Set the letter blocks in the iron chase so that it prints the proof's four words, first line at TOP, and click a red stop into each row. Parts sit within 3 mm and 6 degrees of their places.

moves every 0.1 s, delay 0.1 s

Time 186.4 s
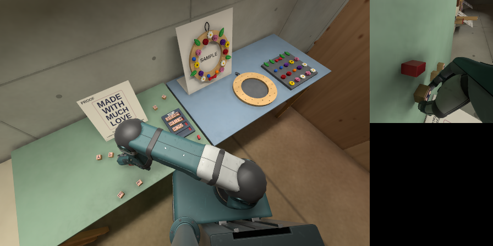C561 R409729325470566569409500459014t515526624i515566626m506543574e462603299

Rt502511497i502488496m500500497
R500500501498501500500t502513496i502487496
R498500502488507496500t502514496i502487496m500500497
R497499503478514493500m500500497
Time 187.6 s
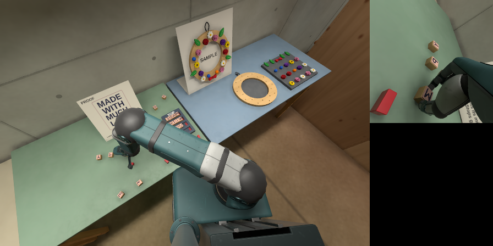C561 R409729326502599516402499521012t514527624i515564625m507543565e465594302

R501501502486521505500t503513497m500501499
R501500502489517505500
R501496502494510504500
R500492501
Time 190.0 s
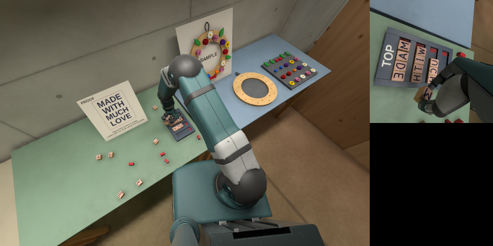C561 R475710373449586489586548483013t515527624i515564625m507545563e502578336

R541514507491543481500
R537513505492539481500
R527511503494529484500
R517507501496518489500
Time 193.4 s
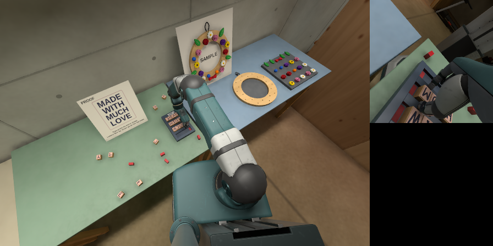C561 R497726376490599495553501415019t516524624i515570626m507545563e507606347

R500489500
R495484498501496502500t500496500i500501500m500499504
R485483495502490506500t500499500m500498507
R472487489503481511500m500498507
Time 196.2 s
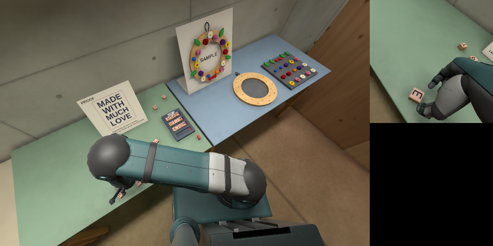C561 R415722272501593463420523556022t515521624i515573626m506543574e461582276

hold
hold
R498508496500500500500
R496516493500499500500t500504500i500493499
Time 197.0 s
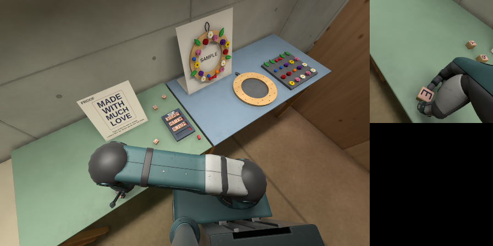C561 R413729268502593463419523554015t516525624i515567625m506543574e459589274

R500501500t499503500i500495500
Rt499500500i500499500
Rt500505499i501495499m500500499
Rt501510498i501491497m500500497
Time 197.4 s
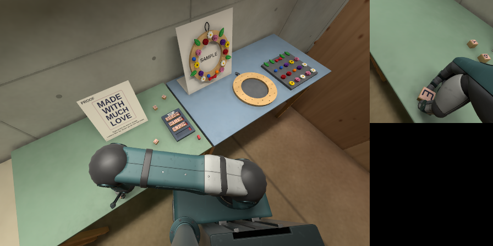C561 R413730268501593463419523554012t515526624i515564626m506543574e459590274

R500498500t502513497i502488496
R500492501t501512497m500500497
R501485503499502500500t501513497i502488497m500500497
R508483513496511499500m500500497
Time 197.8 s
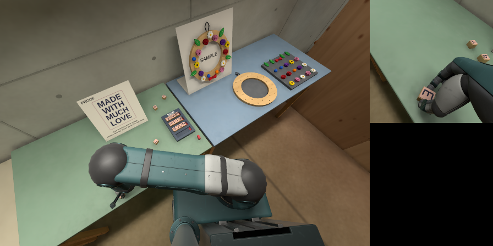C561 R413728268501593463419523554010t516528624i516563625m506543571e459588274

R516486526492521498500m500500497
R526493540487534496500i501487496m500500497
R534498550484545495500
R540501553483550496500m500500497
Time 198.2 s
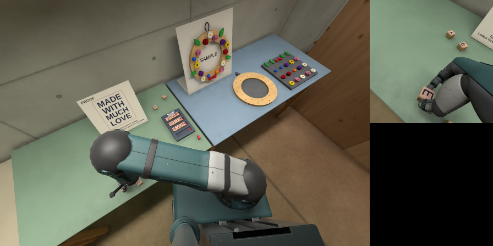C561 R419722279491588453440532573010t516529624i516563626m506544567e462582281

R543502549484549497500
R540505541486544497500m500500497
R534508532489536497500
R522512520494522498500m500501498
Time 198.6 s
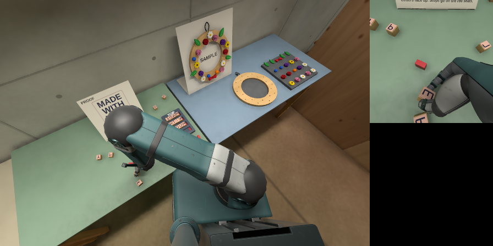C561 R434723298459577451501554584010t516529624i515563626m506544564e466580296

R510514510498509499500
R503511504
R501507502
hold
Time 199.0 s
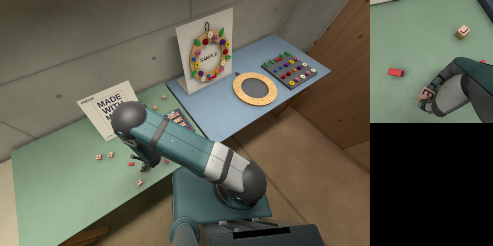C561 R440728303451575456519559579010t516529624i515563626m506545562e467585301

hold
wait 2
R500499499t500506498i501493498
R500499498500500500500t500501500i500499500
R500498498t500498500i500502500
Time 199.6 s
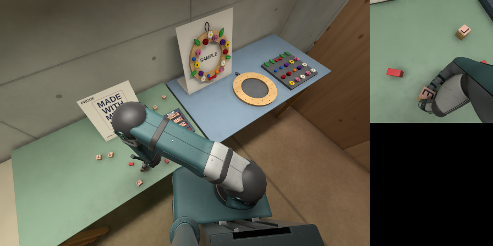C561 R440728303451575456519559579010t516528624i515563626m506545562e467585301

R500498498t500496500i500504500
Rt500492500i500509500m500500502
Ri500508500m500499507
Rt500497500i500505500m500498508
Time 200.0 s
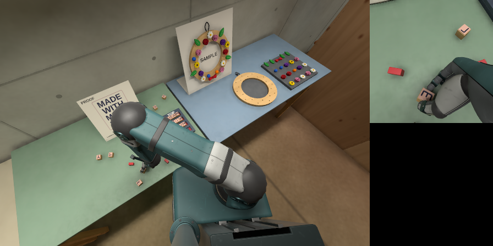C561 R440728303451575456519559579015t515525624i515566626m506545562e466585300

Rm500499507
Rm500500505
R500498500t500499500i500501500m500500502
R500493500500499500500m500500502
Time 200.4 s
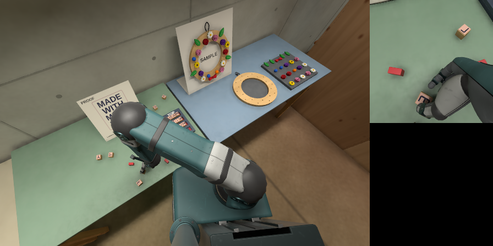C561 R440728303451575456519559579022t515521624i515573626m506543572e466585300

R500488500501496500500m500501502
R499487500505488501500t500499500
R498490499509478502500
R497494499514468501500
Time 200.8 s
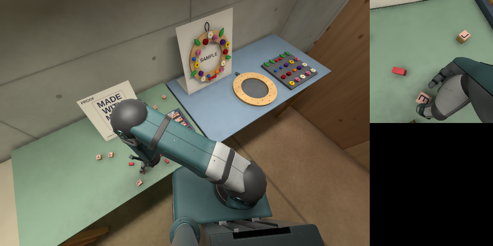C561 R440724303454576454511556582024t515520624i515574626m506544574e468581300

R496497498518461501500
R495498497520458501500
R496499495522457501500
R496499494523457500500
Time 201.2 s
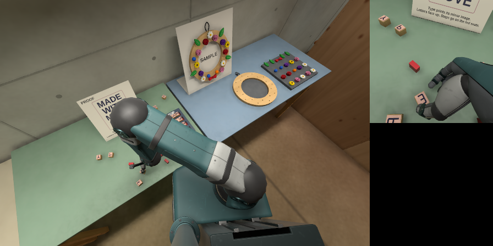C561 R439722302479587456463534586024t515519624i515574626m506544574e468580300

R497499494524457500500
R497500494525459500500
R498502493524462500500
R499503494519472500500
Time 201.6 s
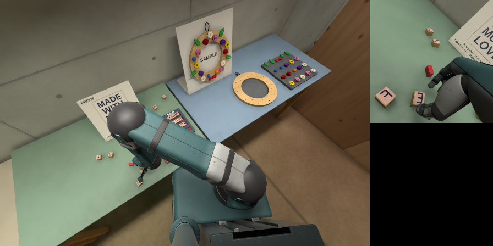C561 R439722301498598479420511560024t515519624i515574626m506544574e467581297

R500503496512482500500
R500502498506491500500
hold
hold
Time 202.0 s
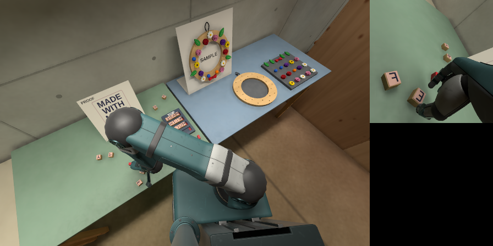C561 R438724301501600505404500527024t515519624i515574626m506544574e465583295

R500505498499501500500
R501510496498501500500t500505500i500494500
R501510496
R500507497t500505500i500493500
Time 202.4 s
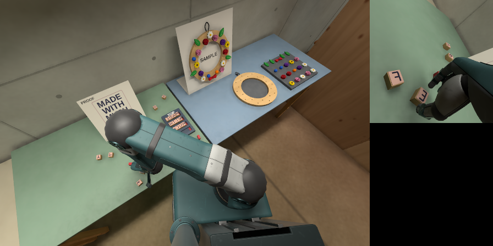C561 R438726300501600504404500527023t515520624i515573626m506544574e464585294

R500504499t500504500i500493499
R500502500t500504500i500493499
R500501500t500504500i500496500
Rt500504499i500496499
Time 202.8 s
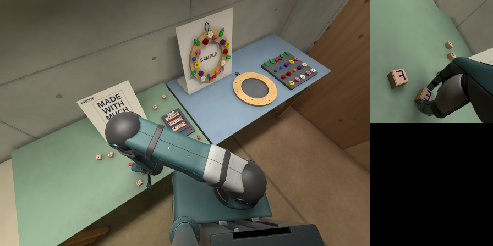C561 R438728299501600503404500527014t515525624i515565625m506544574e463587294

Rt500508498i501491498m500500497
Rt501512497i502487496
R500499500t501512497m500500497
R501492501t501514497i502486496m500500497
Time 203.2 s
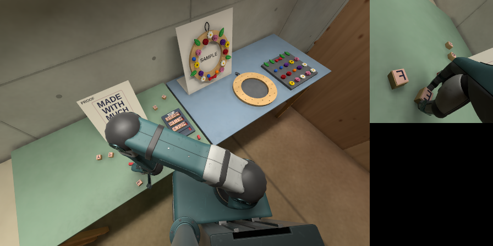C561 R438728299501600503404500527013t515526624i515564625m506544572e463587294

R502484505500501500500m500500497
R507477517501504501500m500500497
R514475530501508501500
R522482543501512502500m500500497
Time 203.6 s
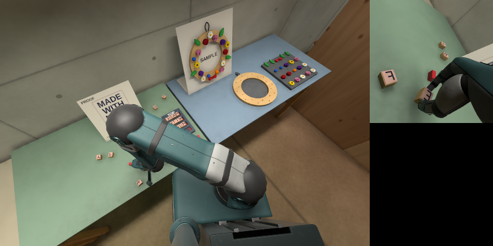C561 R441721304500600504405499531013t515526624i515564625m506544568e466581296

R528492552501515502500
R534499554502516502500
R537500553502516502500m500500497
R542501550502517501500
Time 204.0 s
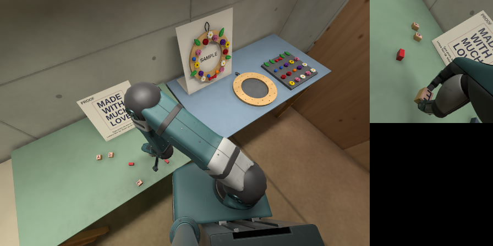C561 R453717325498600506414495552013t515526624i515564625m506544566e475578310

R545501548503517501500
R548500545503516501500
R550500541503516501500
R551500537503516501500
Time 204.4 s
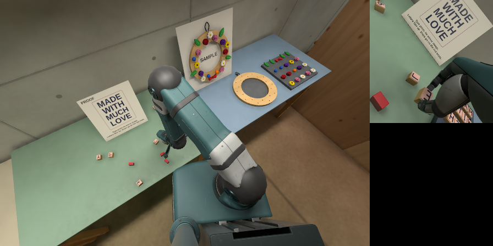C561 R471717344498600510430492571013t515526624i515564625m506544563e487579326

R549501532503515501500
R538501523503511500500
R526501514502507500500
R514500507501504500500
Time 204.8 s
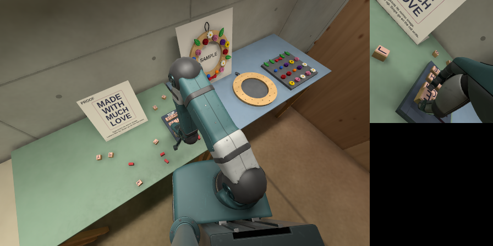C561 R488717356499599513445488582013t515526624i515564625m506544563e501581337

hold
hold
hold
R501506502499500499500
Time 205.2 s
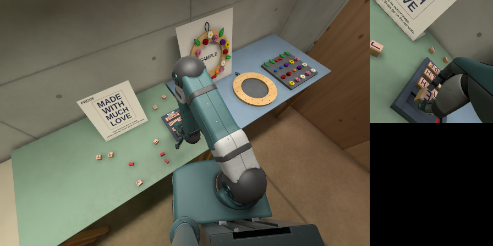C561 R490717357499599514447488584013t515526624i515564625m506544563e503581339

R500511502498501499500
R499511502499501500500
R499508500
R500506500
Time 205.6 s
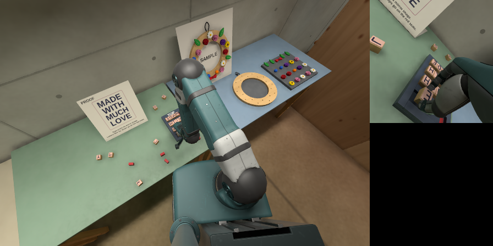C561 R491721357500599512447490584013t515526624i515564625m506544563e503584340

R500504499
R500503499
R501501498499500500500
R500501499496500498500
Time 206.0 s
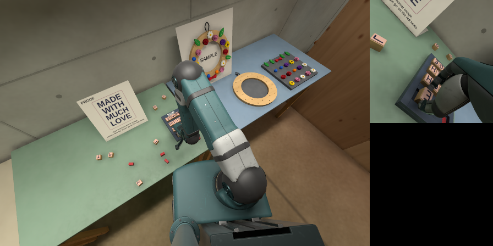C561 R490723357500599512447489584013t515526624i515564625m506544563e503586340

R499503501494500497500
R498504502493500497500
R497505501493500497500
R497504500
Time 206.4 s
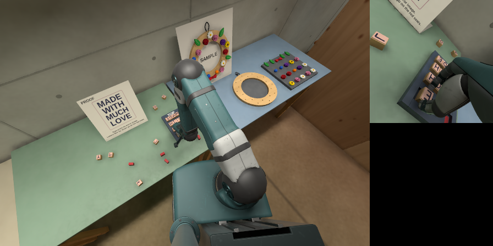C561 R490724357504600504447499585012t515527624i515564626m506544563e503584340

R498502499
R499501499
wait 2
Rt500507498i501493498
R500500499t501500500i500499500
Rt500498500i500502500
Rt500496500i500504500
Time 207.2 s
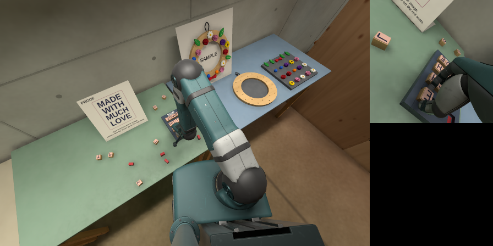C561 R489725357505600501447501585013t515526624i515565626m506544563e502584339

R501500500t500495500i500506500m500500502
Rt500497500m500499505
Rt500499500i500502500m500499507
Rt500501500m500499507
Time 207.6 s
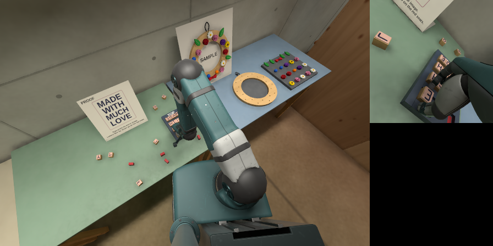C561 R489725357505600501447501585020t515522624i515570626m506544565e502584339

Rm500500505
R499497501i500502499m500501503
R499490501
R498485506499503501500t500499500i500504500m500501502
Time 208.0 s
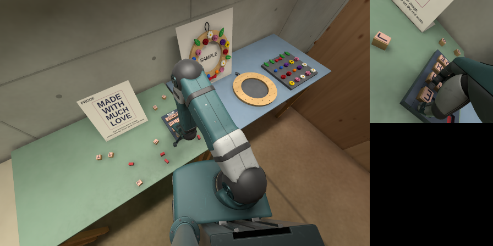C561 R489725357505600502447501585019t515523624i515570625m507543572e502584339

R495484515498507504500i500502500
R490488529497512507500i500500501
R486495543496518511500i500499500
R483499552495522513500
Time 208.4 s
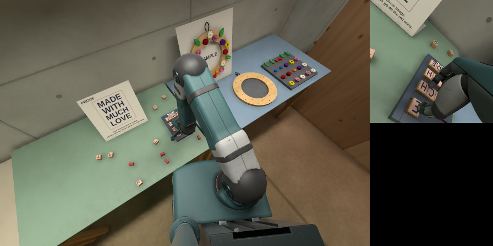C561 R486719364499600499456500590022t515522624i515573625m507544574e504578338

R483500555495523514500
R484500557495523515500
R486501557496523515500
R487501558496523515500
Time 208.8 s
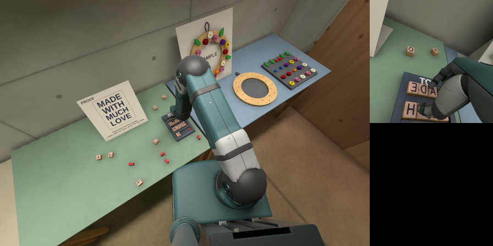C561 R478718387477597495488503599021t515522624i515572625m507544574e507582341

R488501558496523516500
R489501558496522516500
R490501558497522516500
R491502554497520515500
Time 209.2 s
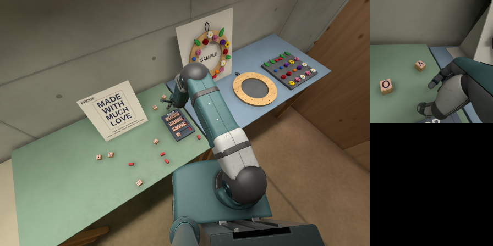C561 R471719412454589500520511597021t515522624i515572625m507544574e508593345

R493505547497517513500
R496508535498513510500
R500511520500507506500
R502510508500503502500
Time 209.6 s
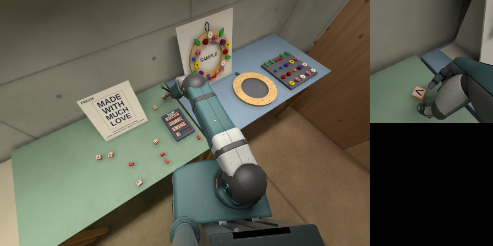C561 R466720432439578509541522588021t515522624i515572625m507544574e509607348

R502505502
hold
R501501500501500500500
hold
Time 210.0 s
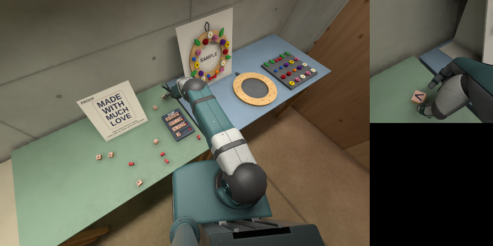C561 R466723435438577511543523587021t515522624i515572625m507544574e510611348

hold
R495508502
R490516504500499500500t500505500i500496500
R489517505500499500500
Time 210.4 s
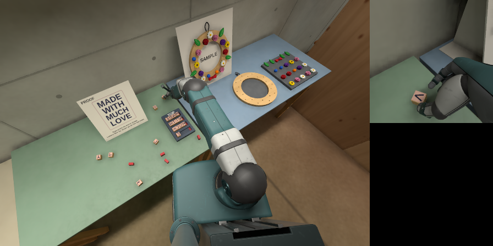C561 R466723435437577511543522587021t515522624i515572625m507544574e510613348

R492512505t500505500i500496500
R496507502t500504500i500496500
Rt500504500i500496500
R500501500t500504500i500496500
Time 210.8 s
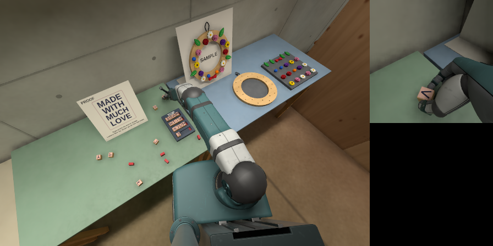C561 R462730437437577510542523588014t515527624i515568625m507544574e509622347

Rt500499500i499500500
Rt501504499i501496499m500500499
Rt501510497i501491497m500500497
R500499500t501513496i502488496
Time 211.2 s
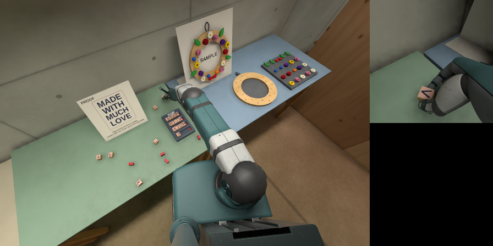C561 R462730437437577510542523588012t515528625i515567625m507544574e509623347

R500493499m500500497
R501485498500498498500i502489497m500500497
R504473491498493493500m500500497
R508466481496488488500m500500497
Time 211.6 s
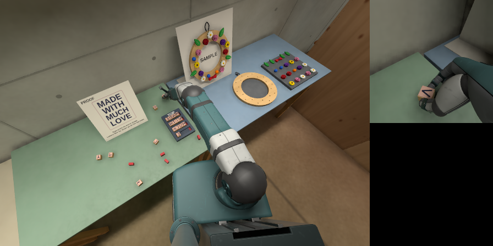C561 R462727436438578510541522588009t515531624i516565625m507544570e509619347

R513472468492479480500i501488497m500500497
R517483457489470475500
R519492451487465474500m500500497
R520497449485462476500
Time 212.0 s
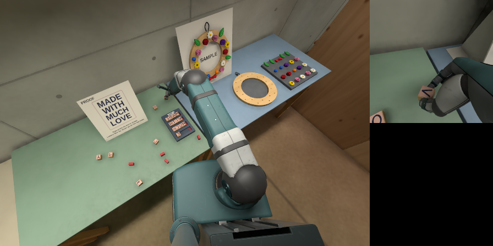C561 R468716423461591486520523595009t515531624i515565625m507544567e509598347

R520499449484459478500m500500497
R519500448483458481500
R520501447481457484500
R521502446480456487500
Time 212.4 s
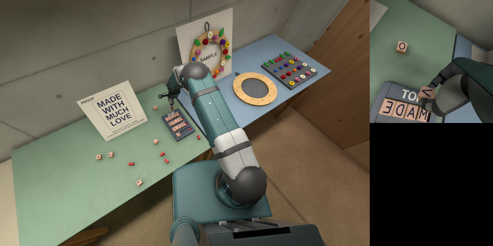C561 R479716400509590458475543587009t515531624i515565625m507544564e508590344

R521501447479456490500
R521501446478456493500
R522502445476456496500
R523502444474456498500
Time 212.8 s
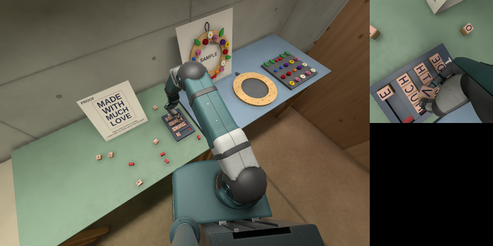C561 R488716379548574453443567548009t515531624i515565625m507544563e505588343

R524503444473457501500
R524506445472459504500
R521517452475465505500
R517526461479473505500
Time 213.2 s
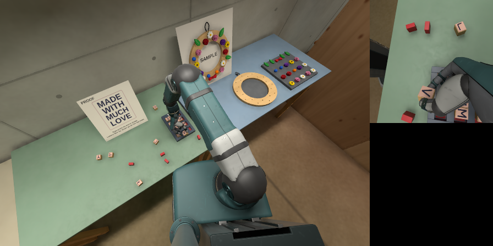C561 R501717353576559472435570471009t515531624i515565625m507544563e501590341

R511525477486484503500
R506519490493493501500
R503513497
R501508499
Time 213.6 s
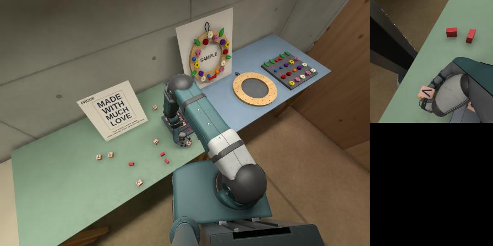C561 R506727342580557481444558440009t515531624i515565625m507544563e498601341

hold
hold
hold
R501499501t500505499i501494499
R502498502t499500500i500499500
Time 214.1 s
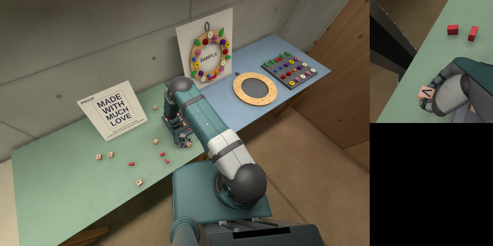C561 R506729342580557481445558440009t515531624i515565625m507544563e497603341

R502498502t500498500i500502500
R502498501500500500500t500496500i500504500
Rt500493500i500506500m500499503
Rt500493500m500500506
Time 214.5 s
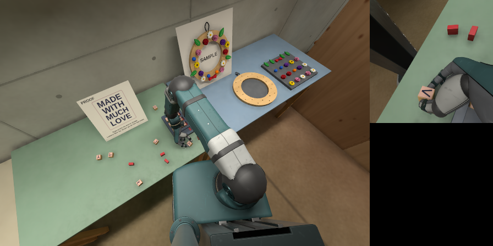C561 R507728343579558481444557440012t515528624i515568625m507544563e498602342

Rm500500506
Rm499500506
R500499500t500497501i500502500m499500505
R500492500501501500500m500500504
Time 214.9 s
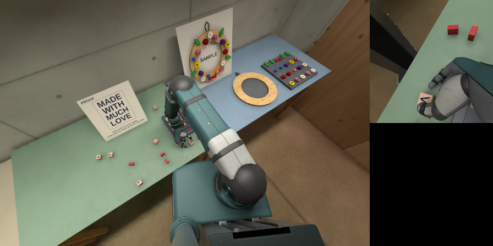C561 R507728343579558481444557440021t515522624i515572625m507544570e498602342

R500485500502501500500
R501481500505503501500
R501481500509506502500
R502487500513508502500
